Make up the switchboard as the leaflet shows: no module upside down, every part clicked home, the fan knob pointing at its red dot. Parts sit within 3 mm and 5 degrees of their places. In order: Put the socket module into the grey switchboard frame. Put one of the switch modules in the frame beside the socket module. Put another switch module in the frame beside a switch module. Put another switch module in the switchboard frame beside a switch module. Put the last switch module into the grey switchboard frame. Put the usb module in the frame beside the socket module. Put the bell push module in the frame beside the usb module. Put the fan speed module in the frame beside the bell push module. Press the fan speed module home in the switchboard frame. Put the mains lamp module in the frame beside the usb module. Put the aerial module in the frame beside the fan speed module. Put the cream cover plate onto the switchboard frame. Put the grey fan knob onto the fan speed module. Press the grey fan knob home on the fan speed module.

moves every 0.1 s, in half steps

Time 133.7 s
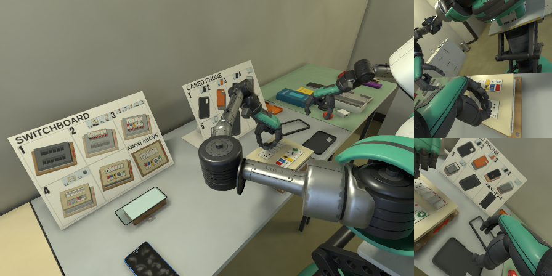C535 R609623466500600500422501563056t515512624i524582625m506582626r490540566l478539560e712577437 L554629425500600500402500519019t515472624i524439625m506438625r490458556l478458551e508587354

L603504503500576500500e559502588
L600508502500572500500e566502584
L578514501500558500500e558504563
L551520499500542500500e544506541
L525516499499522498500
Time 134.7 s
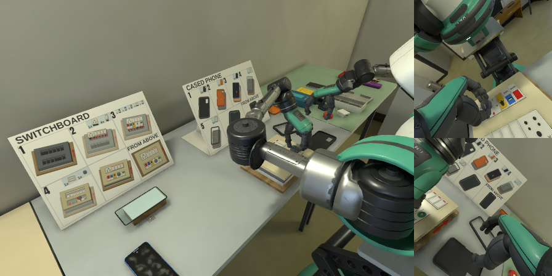C535 R609623466500600500422500563056t515512624i524582625m506582626r490540566l478539560e712577437 L577633426500600500430500572019t515472624i524439625m506438625r490458556l478458551e523589373

L497504499503498498500
L497506499503498498500
L498506501
L500506500
L500506500
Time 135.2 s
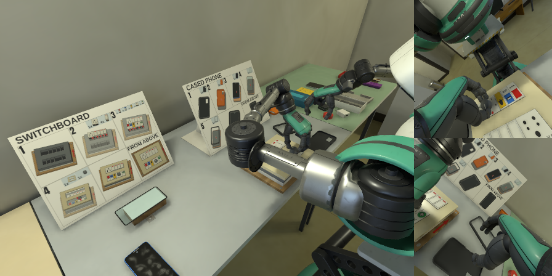C535 R609623466500600500422500563056t515512624i524582625m506582626r490540566l478539560e712577437 L576634426501600502429500571019t515472624i524439625m506438625r490458556l478458551e522590372

L500508500i499505499m499507497r500499500
L500508500
L500508500
L500508500
hold
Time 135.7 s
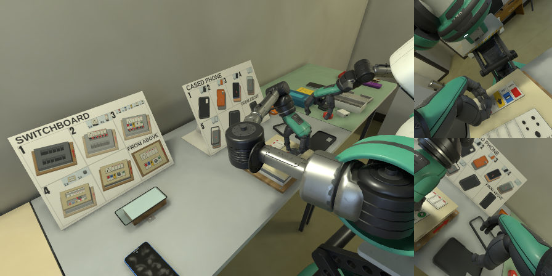C535 R609623466500600500422500563056t515512624i524582625m506582626r490540566l478539560e712577437 L576637426501600502429499571019t516472624i524438626m506438625r490457556l478458551e523591372

hold
hold
Lt500494499i500503499m500504499
L500498500t499500500i500501500m500501500
Lt500501500i500499500m500499500
L500496500t500501500i500498500m500498500
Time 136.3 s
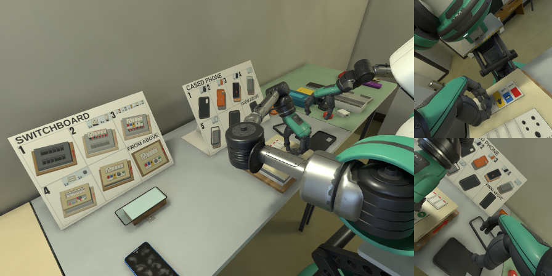C535 R609623466500600500422500563056t515512624i524582625m506582626r490540566l478539560e712577437 L576637426501600502429500571021t515473625i524437626m506437626r490457556l478458551e523591372

Lt500502500i500497500m500498500
L500496500t500503500i500497500m500497500
L502486499t500508500i500490500m500491500r500501502l501502502
L504476495496500498500t500512500i500486500m500486500r500502506l501503503
L517476485492500495500t500513500i500485500m500485500r500501505l500502506
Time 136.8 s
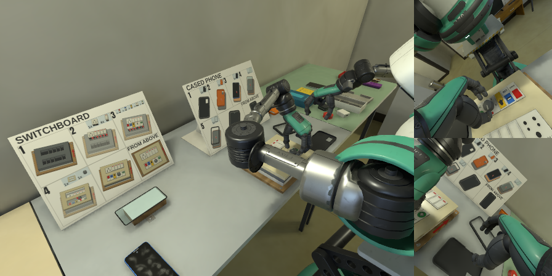C535 R609623466500600500422500563056t515512624i524582625m506582626r490540566l478539560e712577437 L577634426502600501429501571038t515480625i524428626m506428626r490458558l479460553e523590372

L527484474489500493500t500508500r500501503l500501504
L528496473488500491500r500500502e501506502
L521506480489500493500r500500502l501500502
L510512489r500500502
L504514495r500500502
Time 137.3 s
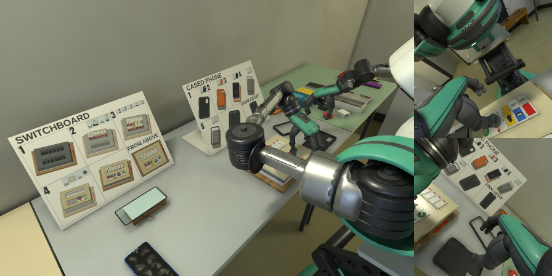C535 R609623466500600500422500563056t515512624i524582625m506582626r490540566l478539560e712577437 L582633420507599492430511570055t515489625i524418626m506418626r490459563l479461558e523592372

L500516500r500500502l500500502
L500520500
Lr500501501
L499518498t499500500m501500499r500501501
hold
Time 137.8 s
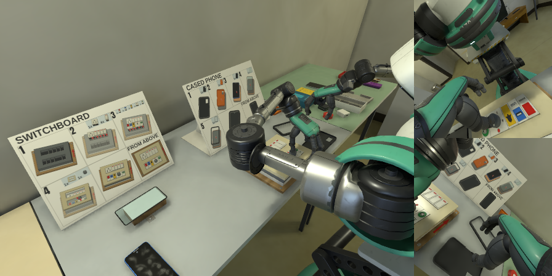C535 R609623465500600500422500563056t515512624i524582625m506582626r490540566l478539560e712577437 L582634420506600494429508570056t515489624i524418626m506418625r490460566l479461560e523592372

hold
L497492499t499503500i500497499m500497500
L489468493498494497500t499509500i500491499m500492500
L454448474499476498500t500513500i500488500m500488500e448480450
L416446451501458502500t500510500e418476405
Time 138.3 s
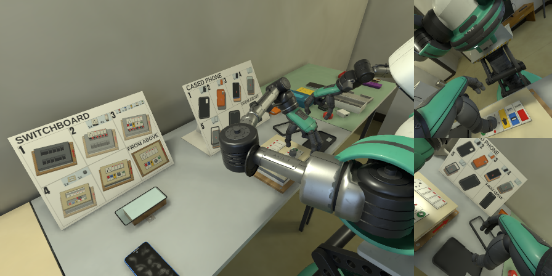C535 R609624466500600499422501563056t515512624i524582625m506582626r490540566l478539560e712577437 L576627417507600495422509562075t514498624i524408625m507409625r490460566l479461560e518590368

L394448438502448503500t501505500e413476377
L393450436503446505500e426478367
L394452438501446506500e442478367
L395452440499446506500e457476369
L395452440499446506500e473476371
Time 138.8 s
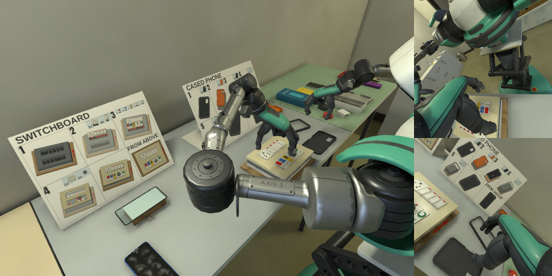C535 R609623466500600499422500563056t515512624i524582625m506582626r490540566l478539560e712577437 L548614401503600500402503518080t515501624i524406626m507406625r490460566l479461560e500584334

L398454441499448506500e487478379
L416460451499458506500
L439472465498470504500
L469486484499484503500
hold
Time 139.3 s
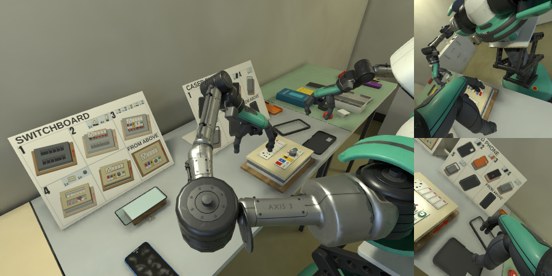C535 R609623466500600500422500563056t515512624i524582625m506582626r490540566l478539560e712577437 L532607391500600501401500489080t515501624i524406626m507406625r490460566l479461560e499580312

hold
L500500500
hold
hold
hold
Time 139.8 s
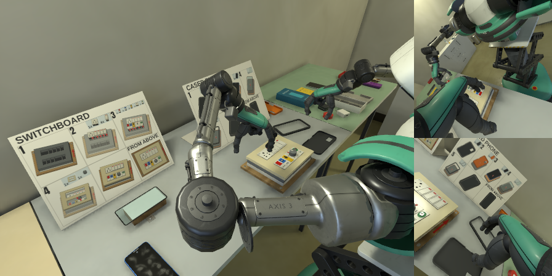C535 R609623466500600500422500563056t515512624i524582625m506582626r490540566l478539560e712577437 L532607392500600500401500489080t515501624i524406626m507406625r490460566l479461560e499580312

hold
hold
hold
hold
hold
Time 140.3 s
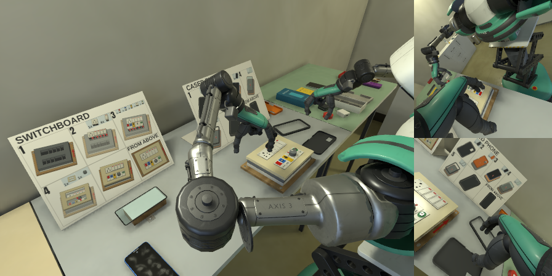C535 R609623466500600500422500563056t515512624i524582625m506582626r490540566l478539560e712577437 L532607392500600500401500489080t515501624i524406626m507406625r490460566l479461560e499580312

done
